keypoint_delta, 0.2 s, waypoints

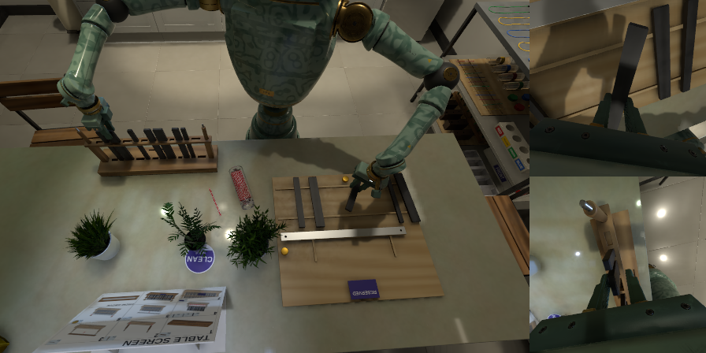R -554 797 614, -1 100 -2, -6 2 100, 28. L 370 906 454, -19 98 6, -89 -20 42, 23. Base. Camera 1013, 2 88 48, 100 -2 0

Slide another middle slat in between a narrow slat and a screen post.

R508459498500501500500501500 L407478502483489508430485514 B500500500
